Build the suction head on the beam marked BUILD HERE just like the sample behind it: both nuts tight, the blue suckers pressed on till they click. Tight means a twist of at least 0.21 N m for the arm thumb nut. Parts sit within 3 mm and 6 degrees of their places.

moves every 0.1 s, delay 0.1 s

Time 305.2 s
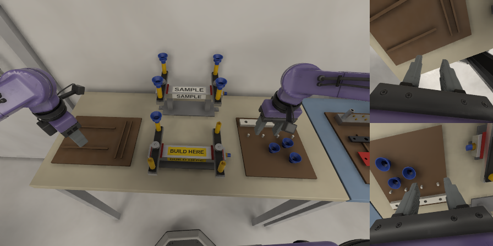C553 R569622331499600501400499504050e612534268 L414619322500600500580500440038e366570253

R543529494e521524485
R527539497e512521498
R514542499e505517508
R506537499
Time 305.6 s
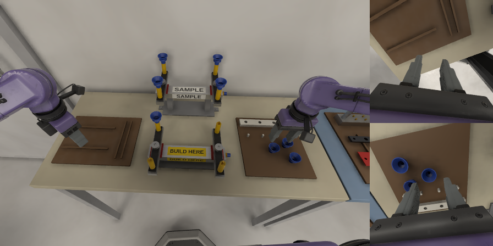C553 R582631329499600500400499504050e620542262 L413619322500600500580500440038e366570253

R502525500
R501514500
hold
hold
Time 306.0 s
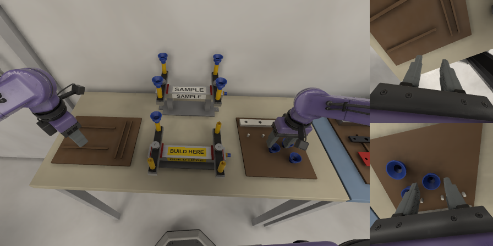C553 R583639329500600500400500504050e620545265 L414618322500600500580500440038e366570253

R500500500
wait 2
R500503500
R500508500
R500517500
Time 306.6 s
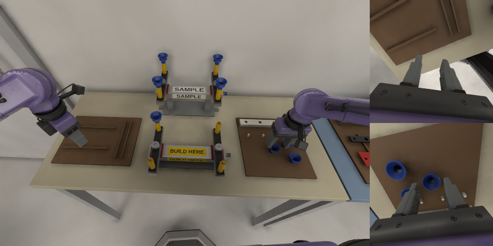C553 R583640329500600500400500504050e620545265 L414618322500600500580500440038e366570253

R500523500
R500523500
R500519500
R500512499
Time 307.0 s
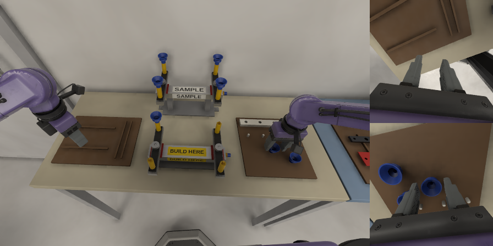C553 R583646329500600500400500504050e619546268 L414618322500600500580500440038e366570253

Re502505501
hold
hold
hold
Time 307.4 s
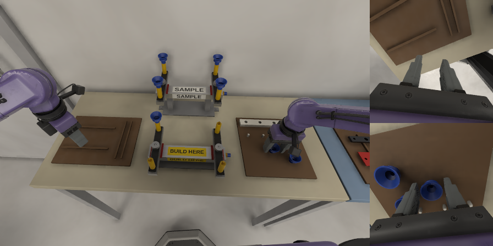C553 R583649329500600500400500505050e619548269 L414619322500600500580500440038e366570253

R500500500500500500460
R500500500500500500460
R500500500500500500460
R500500500500500500490
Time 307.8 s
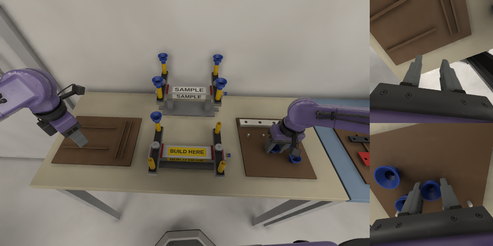C553 R583649329500600500400500505036e620548269 L414619322500600500580500440038e366570253

R500499500500500500490
R500494500500500500490
R499486500
R493471499
R485459497e497483489
R469456493e491477494
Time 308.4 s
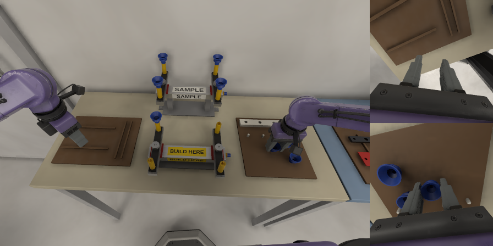C553 R582645329500600500400500505036e620547268 L414619322500600500580500440038e366570253

R454460490e484473503
R441469487e475470514
R433477486e469470521
R429483485e464471524
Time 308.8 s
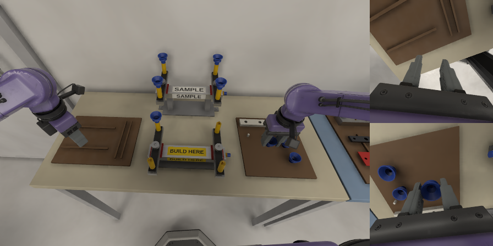C553 R571633327500600501400500505036e615539268 L413618322500600500580500440038e366570253

R427485485e460473526
R427486484e456475525
R426486484e454477524
R426486484e451479522
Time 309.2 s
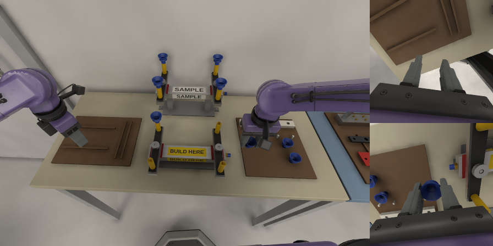C553 R549627323501600500400501505036e604530275 L414619322500600500580500440038e366570253

R426486484e449481521
R426486484e447484519
R426486484e446486516
R426486484e445489514
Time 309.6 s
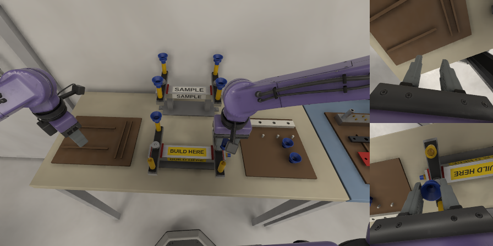C553 R527623318501600500400501505036e588523282 L414619322500600500580500440038e367570253

R426486484e444491511
R425486485e444494509
R425486485e443497507
R425486485e443500504
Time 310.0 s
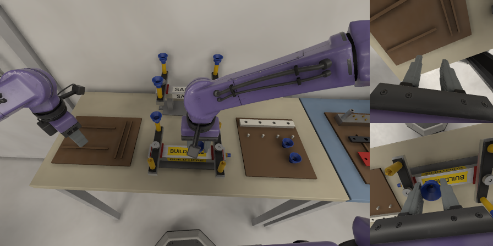C553 R505619314501600500400501505036e571520285 L414619322500600500580500440038e367570253

R427486485e444502502
R433487486e449503500
R442489487e456505499
R457495491
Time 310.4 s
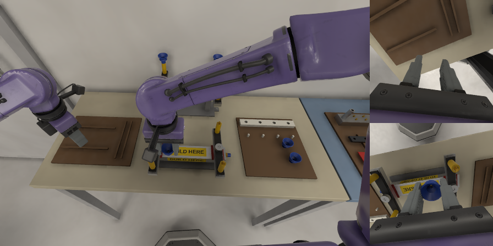C553 R483614309501600500400501505036e553520286 L414619322500600500580500440038e367570253

R473502494
R486504498
hold
R498501500
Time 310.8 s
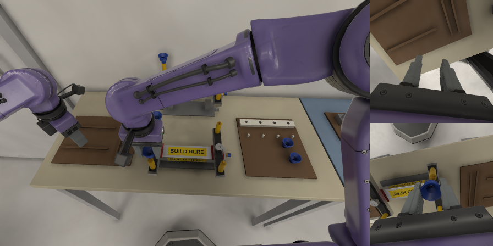C553 R472614307501600500400501504036e545522286 L414619322500600500580500440038e367570253

hold
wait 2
R500501499
R500502498
R500503497
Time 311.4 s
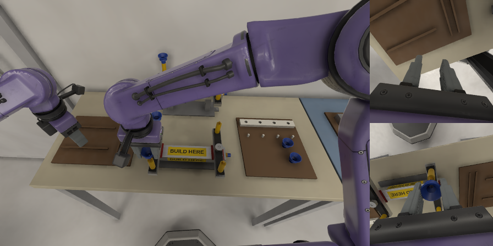C553 R472614307500600500400500505036e544522286 L414619322500600500580500440038e367570253

R500504497
R500505498
R500506499
R501507500
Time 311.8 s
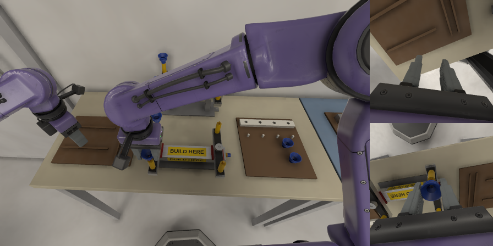C553 R472615306500600500400500504036e544522286 L414619322500600500580500440038e367570253

R501507500
R501508500
R500508499
R500508499
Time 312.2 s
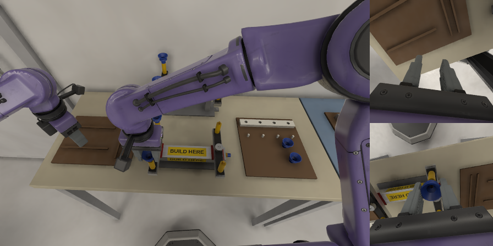C553 R472618306500600500400500505036e543522287 L414619322500600500580500440038e366570253

R500506500
R500504500
R500502500
R500500500
R500499500
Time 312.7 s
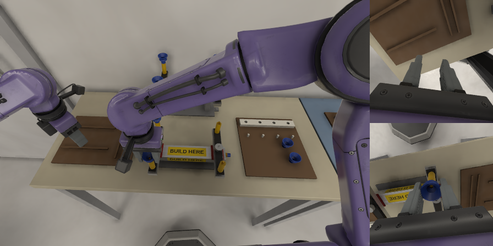C553 R472619306500600500400500505036e542523287 L414619322500600500580500440038e366570253

hold
hold
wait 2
R500499499500500500514
hold
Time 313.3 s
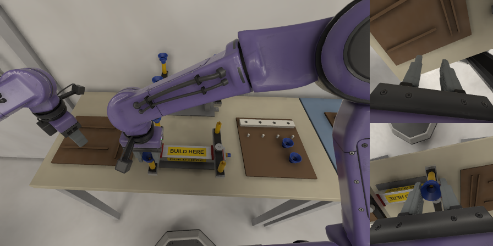C553 R472619306500600500400500505036e542523287 L414618322500600500580500440038e366570253

hold
hold
R500499500
R500493500
R500486500e506497499
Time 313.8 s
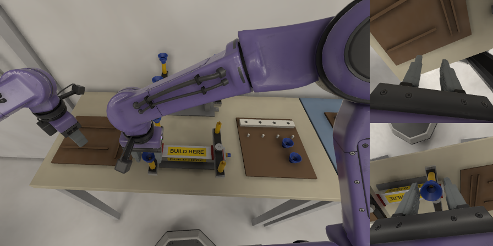C553 R472619306500600500400500505050e542523287 L414619322500600500580500440038e367570253

R501472500e510493496
R503463501
R511465503
R522475505
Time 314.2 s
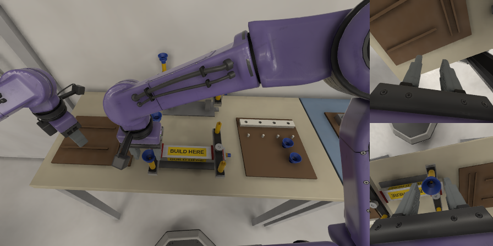C553 R472612306500600500400500504050e545521286 L414619322500600500580500440038e367570253

R538492508
R552505512e544496501
R563514515e551500503
R569518516e555503502
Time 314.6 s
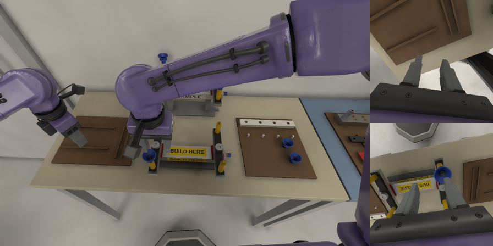C553 R481607308500600500400500505050e554518284 L414619322500600500580500440038e367570253

R571520516e555505499
R571520515e555508496
R571520515e555510494
R571520516e554512492
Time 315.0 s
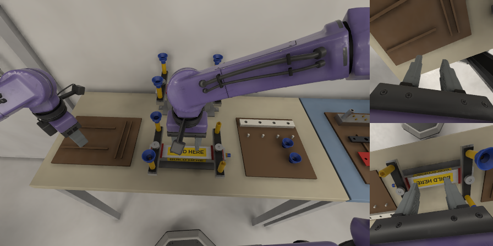C553 R502613313499600500400499504050e571519284 L414619322500600500580500440038e366570253

R571520516e553515490
R571520516e552517488
R572521516e551520486
R572521516e550522484
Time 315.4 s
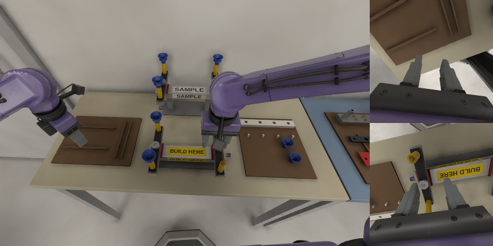C553 R523619318499600500400499505050e588523282 L414619322500600500580500440038e366570253

R572521516e548524481
R572520516e545526480
R572520516e542527478
R572520517e539528478
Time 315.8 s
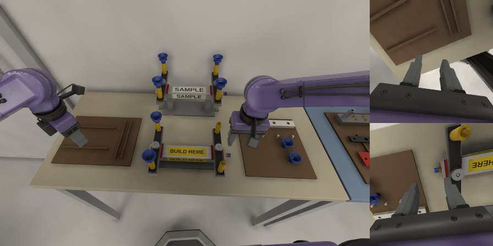C553 R545625323499600500400499505050e603531276 L414619322500600500580500440038e366570253

R572520517e536530477
R572520517e532530478
R572521517e529531479
R572521517e525530480
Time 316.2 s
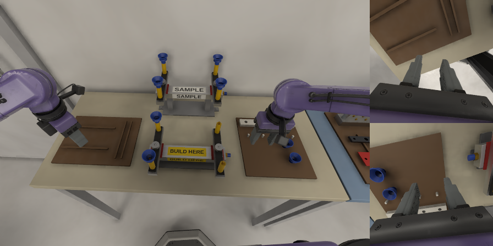C553 R567631328499600500400499504050e615540269 L414619322500600500580500440038e366570253

R570520516
R564518514
R552514511
R538510508
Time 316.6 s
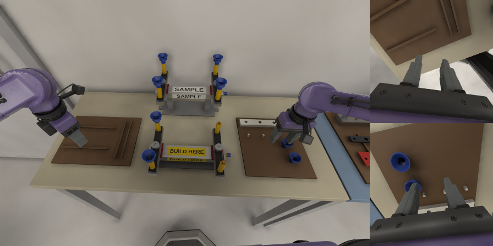C553 R587637333499600500400499504050e622549263 L413618322500600500580500440038e366570253

R523505505
hold
hold
hold
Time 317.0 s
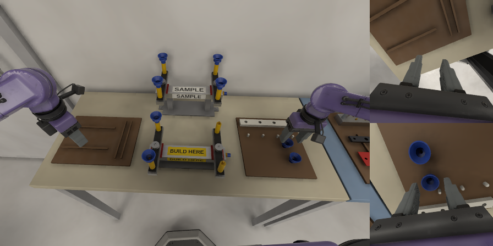C553 R597640334500600500400500504050e624552262 L414618322500600500580500440038e366570253

hold
R500504501
R500509501
R500517501e500506506
R500523500
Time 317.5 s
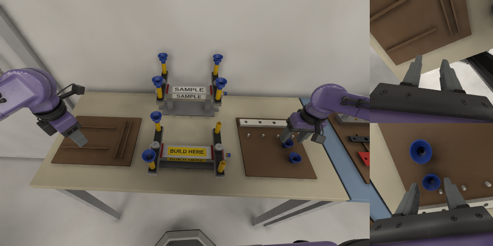C553 R597640335500600500400500505050e624552263 L414618322500600500580500440038e366570253

R500523500
R500519500
R500512500
hold
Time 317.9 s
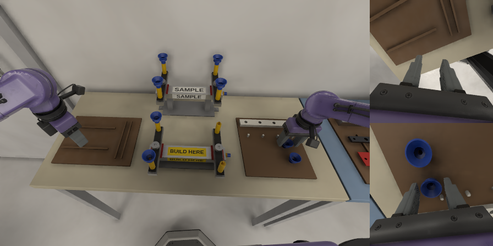C553 R597647335500600500400500505050e623554265 L414619322500600500580500440038e366570253

R500502500
hold
R500500500500500500460
R500500500500500500460
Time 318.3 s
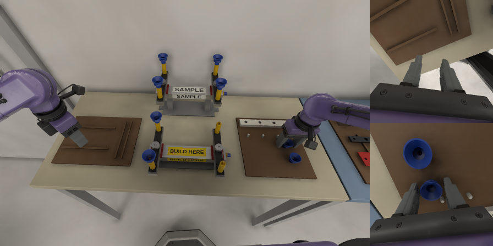C553 R597649335500600500400500505050e623554266 L414619322500600500580500440038e366570253

R500500500500500500460
R500500500500500500490
R500499500500500500490
R500494500500500500490
R499487500
R491478501
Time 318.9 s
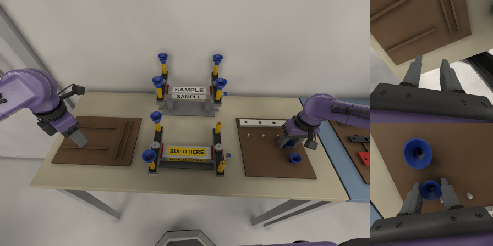C553 R597649335500600500400500505039e623554266 L414619322500600500580500440038e366570253

R480472501e496488500
R464469503e489481508
R450469504e482475516
R440469506e476471522
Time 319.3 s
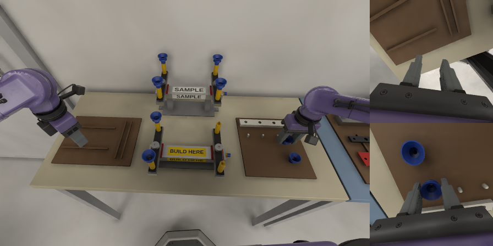C553 R593641335500600500400500505039e622551265 L413619322500600500580500440038e366570253

R435469506e471469525
R433469506e468470525
R433469506e465471525
R433469506e463473524
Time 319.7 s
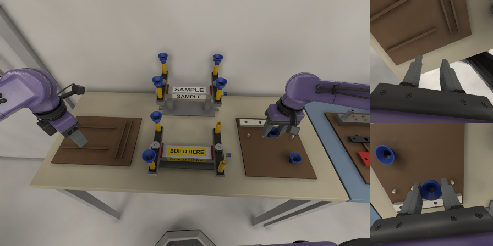C553 R574632337501600500400501505039e614541272 L414619322500600500580500440038e367570253

R433469506e461475523
R433469506e459477521
R433470506e458479520
R435470506e457481518
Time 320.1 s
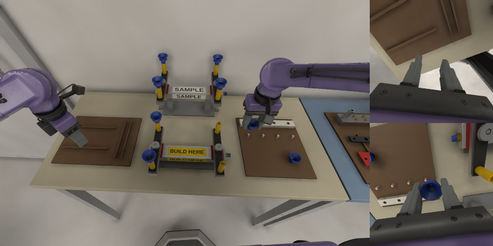C553 R554622339501600500400501505039e602533280 L414619322500600500580500440038e366570253

R438472506e458484516
R448478505e464489513
R459486504e472494511
R474498502
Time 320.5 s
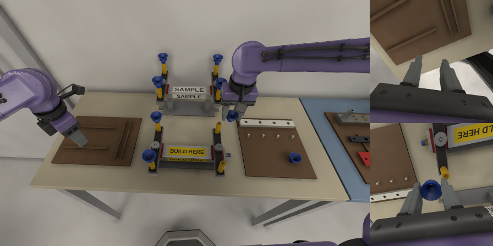C553 R535613341501600500400501505039e589528285 L414619322500600500580500440038e367570253

R486506501
R495509500
hold
hold
